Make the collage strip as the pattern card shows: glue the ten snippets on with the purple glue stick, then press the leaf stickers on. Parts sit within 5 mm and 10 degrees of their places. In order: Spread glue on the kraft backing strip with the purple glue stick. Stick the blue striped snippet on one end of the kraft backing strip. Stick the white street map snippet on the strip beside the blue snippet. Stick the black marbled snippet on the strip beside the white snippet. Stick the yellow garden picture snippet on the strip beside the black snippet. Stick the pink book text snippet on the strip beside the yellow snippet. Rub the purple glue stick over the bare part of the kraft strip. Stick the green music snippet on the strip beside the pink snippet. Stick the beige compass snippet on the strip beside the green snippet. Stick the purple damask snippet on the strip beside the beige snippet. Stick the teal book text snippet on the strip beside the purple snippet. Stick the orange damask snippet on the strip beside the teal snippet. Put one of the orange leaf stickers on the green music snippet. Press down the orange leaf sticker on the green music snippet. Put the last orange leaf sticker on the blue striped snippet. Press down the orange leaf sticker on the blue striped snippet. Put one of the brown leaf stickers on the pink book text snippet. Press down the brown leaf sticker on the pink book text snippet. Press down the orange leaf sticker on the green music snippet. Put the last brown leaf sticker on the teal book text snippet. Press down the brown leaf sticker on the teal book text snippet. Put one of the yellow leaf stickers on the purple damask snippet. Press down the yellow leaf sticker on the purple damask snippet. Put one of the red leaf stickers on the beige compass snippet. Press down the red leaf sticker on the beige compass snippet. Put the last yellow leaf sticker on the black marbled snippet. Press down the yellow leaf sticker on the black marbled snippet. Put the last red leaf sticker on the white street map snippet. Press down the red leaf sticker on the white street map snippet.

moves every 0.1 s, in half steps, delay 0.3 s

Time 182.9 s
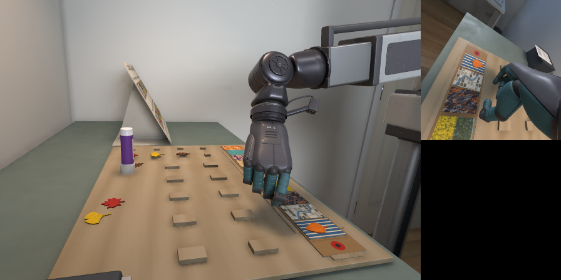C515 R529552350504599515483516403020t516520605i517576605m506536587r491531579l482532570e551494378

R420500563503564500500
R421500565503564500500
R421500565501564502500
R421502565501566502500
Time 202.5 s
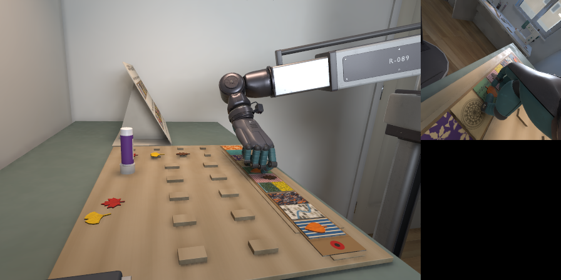C515 R533557392501600499548498412003t517532602i517568605m507533579r492530572l483531562e540502415

Rm500500497r500500496
hold
Rm500500498
Rr500500497
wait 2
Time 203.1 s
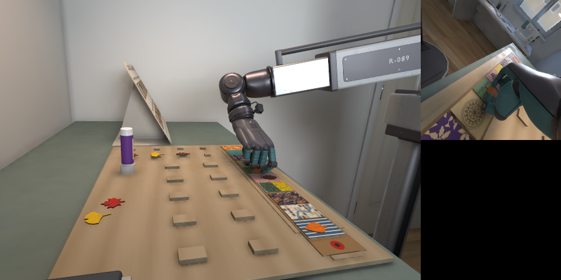C515 R533557392501600499548498412003t517532602i517568605m507532573r492529566l483530558e540502415

Rr500501498
hold
hold
hold
Rr499500498
hold
hold
Rr500500498
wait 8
R498500501
R498498501
R497496502
R497496502t500501500i501494498
R498492501
R500488503
R500486503
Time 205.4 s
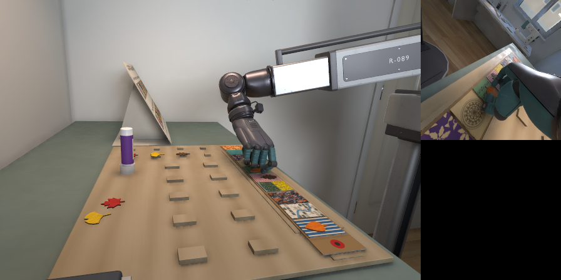C515 R533557392501600499548499412003t517532603i517568606m507532573r492529566l483530558e540502415

R497488502
R497492502
hold
hold
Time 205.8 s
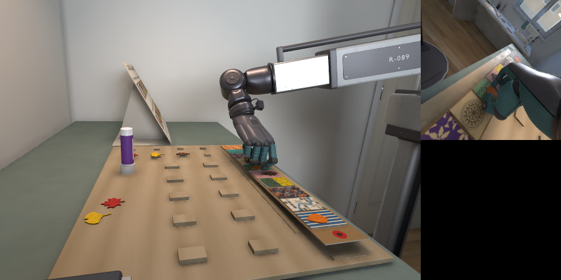C515 R533554392501600499548499412002t518533603i517568606m507532573r492529566l483530558e540500415

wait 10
R497492502500504500500t500499500i501495498
R495484504500510500500t501500500m500501501
R494486505502518499500i501494497
R492496506503524500500t500498501i501497499m500504513r499502511l499502512
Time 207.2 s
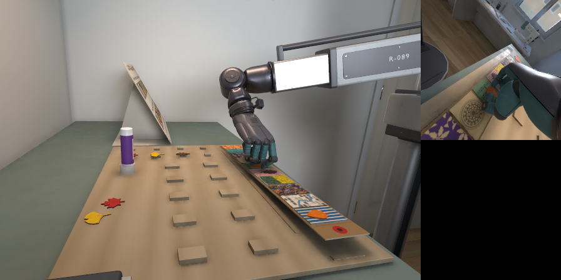C515 R533554392501600499547499412002t518533603i517568606m507532573r492529566l483530558e540499415

R493506508501522502500m500502512
R495512506500516500500i501495498m499503510
R496510505500508500500m499502504r500501503l500501503
Ri501492497l500501502
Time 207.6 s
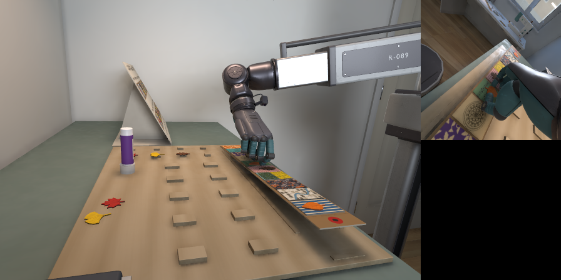C515 R532552393500600500534500406005t518532603i518570607m507535583r492531575l482531567e543498416

Ri501490496
hold
Ri502488495
hold
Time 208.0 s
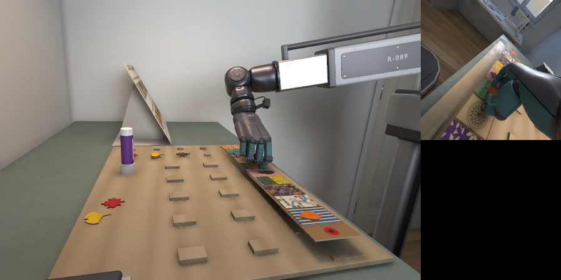C515 R531554393500600500531500405008t518531604i517570607m506537586r492532578l482533570e543499417

Ri502487494
Ri502487494
Ri502487493
hold
Ri502489494
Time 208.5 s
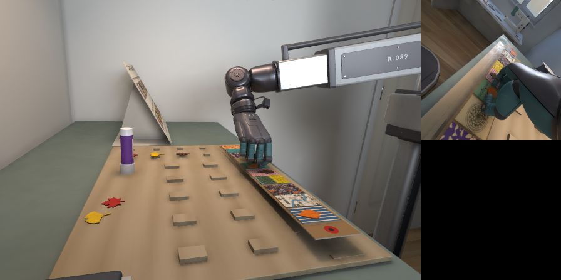C515 R531554393500600500531500405006t518531604i517568606m506537586r492532578l482533571e543499417

hold
hold
hold
hold
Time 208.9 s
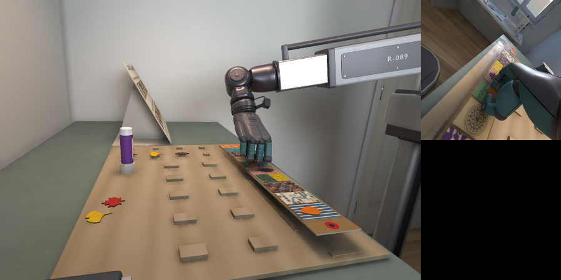C515 R531554393500600500531500405004t518531604i518563604m506537586r492532578l482533571e543499417

R498510507500508500500i501493496
R497518510500514500500i501493497
R499518508
R500512503i500502501
R497508500i499506503
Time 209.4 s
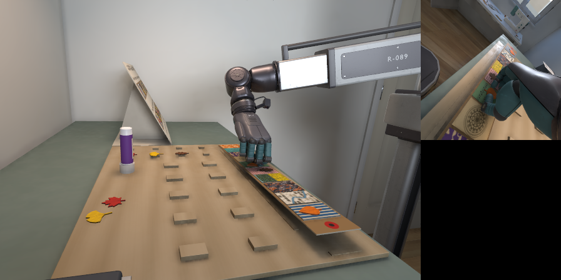C515 R531555393500600500527500404003t518531603i518563604m506537586r492532578l482533571e545500418

Ri499507503
Ri499507503
Ri498507503
R499502498i498507504
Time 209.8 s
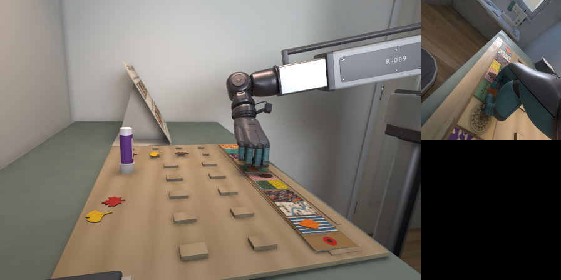C515 R531557394500600500525500403002t518531604i519559602m506537587r492532578l482533571e545502418

Rt499496500i497511504
Rt499494501i497513504
Ri498513503
Rt500498500i499506501
Rt500499500i499505501
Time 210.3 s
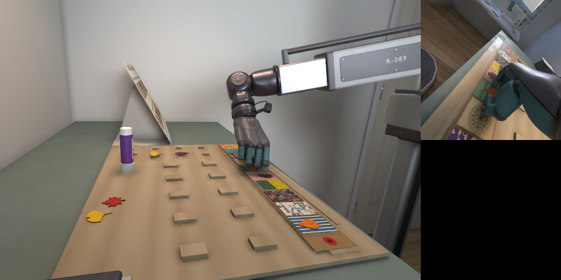C515 R531557394500600500525500403010t517528604i517569605m506537587r492532578l482533571e545502418

R499500498
R496494505506500501500
R493486510512500503500
R489484518521500504500i499500501
R488490524524500505500i500497499
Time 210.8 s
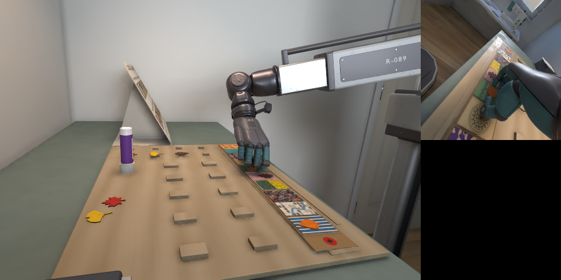C515 R531557394500600500525500403013t517526604i517571605m506537587r492532578l482533571e545501419

R490494517516500505500i500496499
R496498505507500502500
Ri500498500
hold
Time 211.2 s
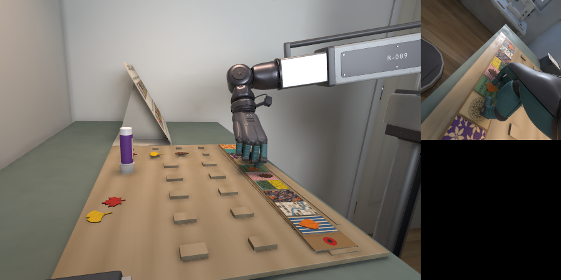C515 R529554399497599514525514404014t517525604i517573606m506537586r492532578l482533571e545496416

hold
R498500501
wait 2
R501496482503500500500
R504494462506498501500
R508494444506498501500
